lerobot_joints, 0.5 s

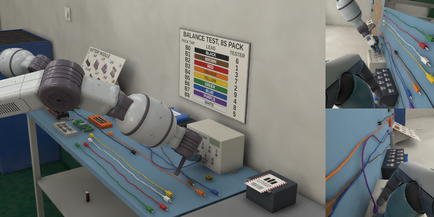R joints -25 135 11 65 45 50 5, 945 -521 42, 78 4 -62, 0 100 6, 6, tips 21 39 153, 24 77 155, 9 55 84. L joints 125 53 -85 123 54 -37 -19, 758 38 164, 79 -7 -61, 1 100 -9, 5, tips 21 -40 153, 24 -76 155, 8 -55 93. Torso joints 275. Base. Camera -26 -1702 763, 53 78 -32, 83 -56 0
{"right_j1.pos": -24.8, "right_j2.pos": 135.4, "right_j3.pos": 11.0, "right_j4.pos": 64.5, "right_j5.pos": 44.6, "right_j6.pos": 49.6, "right_j7.pos": 4.6, "right_grip.pos": 5, "right_thumb_x.pos": 21.1, "right_thumb_y.pos": 38.8, "right_thumb_z.pos": 153.2, "right_index_x.pos": 23.5, "right_index_y.pos": 76.8, "right_index_z.pos": 154.9, "right_middle_x.pos": 8.9, "right_middle_y.pos": 54.6, "right_middle_z.pos": 83.9, "left_j1.pos": 125.3, "left_j2.pos": 53.0, "left_j3.pos": -85.4, "left_j4.pos": 123.4, "left_j5.pos": 54.4, "left_j6.pos": -37.4, "left_j7.pos": -18.6, "left_grip.pos": 5, "left_thumb_x.pos": 21.4, "left_thumb_y.pos": -39.7, "left_thumb_z.pos": 153.4, "left_index_x.pos": 23.7, "left_index_y.pos": -76.4, "left_index_z.pos": 154.6, "left_middle_x.pos": 8.3, "left_middle_y.pos": -54.7, "left_middle_z.pos": 92.9, "t1.pos": 275.1, "forward.pos": 0.0, "left.pos": 0.0, "turn_left.pos": 0.0}

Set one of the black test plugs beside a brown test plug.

{"right_j1.pos": -16.6, "right_j2.pos": 133.1, "right_j3.pos": 8.6, "right_j4.pos": 74.6, "right_j5.pos": 44.0, "right_j6.pos": 43.5, "right_j7.pos": 4.1, "right_grip.pos": 5, "right_thumb_x.pos": 21.2, "right_thumb_y.pos": 39.1, "right_thumb_z.pos": 153.2, "right_index_x.pos": 23.1, "right_index_y.pos": 76.6, "right_index_z.pos": 155.0, "right_middle_x.pos": 8.9, "right_middle_y.pos": 54.5, "right_middle_z.pos": 91.8, "left_j1.pos": 124.8, "left_j2.pos": 52.9, "left_j3.pos": -84.6, "left_j4.pos": 123.3, "left_j5.pos": 52.2, "left_j6.pos": -39.2, "left_j7.pos": -16.1, "left_grip.pos": 4, "left_thumb_x.pos": 21.6, "left_thumb_y.pos": -39.3, "left_thumb_z.pos": 153.3, "left_index_x.pos": 23.3, "left_index_y.pos": -76.1, "left_index_z.pos": 154.7, "left_middle_x.pos": 8.3, "left_middle_y.pos": -54.5, "left_middle_z.pos": 93.5, "t1.pos": 275.1, "forward.pos": 0.0, "left.pos": -0.1, "turn_left.pos": 0.0}
